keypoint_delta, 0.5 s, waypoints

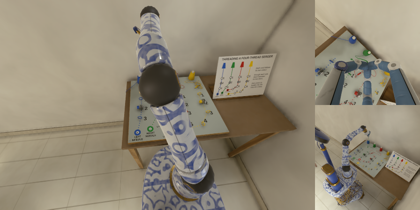R -47 337 664, -8 82 57, 93 -15 33, 0, tips 0 -5 135, 6 5 135, -7 4 135. Base. Head -7 51. Camera 1430, 0 78 62, 100 0 0

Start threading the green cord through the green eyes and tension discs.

R491511498496500499504499502t500507495i492494493m509495493 B500500500
